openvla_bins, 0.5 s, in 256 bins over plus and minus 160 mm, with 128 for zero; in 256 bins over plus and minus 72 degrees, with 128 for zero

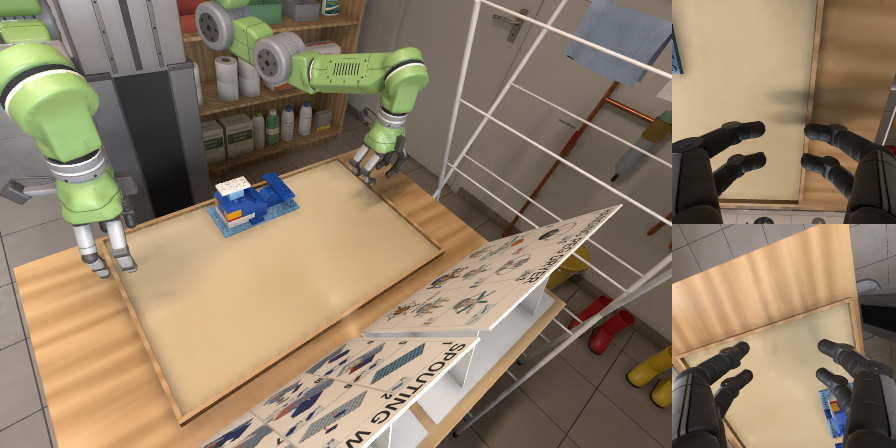R -344 32 553, -14 68 72, -36 -71 60, 76, tips 18 -46 147, 18 46 147, -18 46 146, -18 -46 146. L 93 -114 852, -15 69 71, 78 -37 52, 37, tips 18 27 130, 18 -26 131, -18 -26 130, -18 26 130. Base. Camera 1448, 15 -68 -71

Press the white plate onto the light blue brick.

108 140 110 128 131 131 154 128 128 128 128 128 128 128 128 128 128 128 128 128 128 128 128 128 128 75 128 128 128 128 128 128 128 128 128 128 128 128 128 128 128
